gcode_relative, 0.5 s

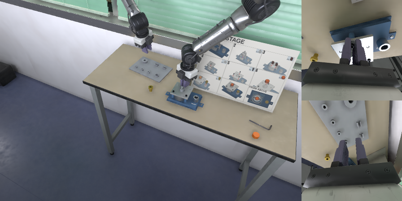R -113 -219 148, -26 3 -97, -97 0 26, 20. L -97 58 71, 0 0 -100, 18 98 0, 9. Base. Camera 624 460 798, -51 -45 -73, -66 75 0

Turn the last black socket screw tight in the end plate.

T2 G91 G1 X-0.1 Y0.0 Z-0.2 A0.0 B0.0 C-61.4 S0.3
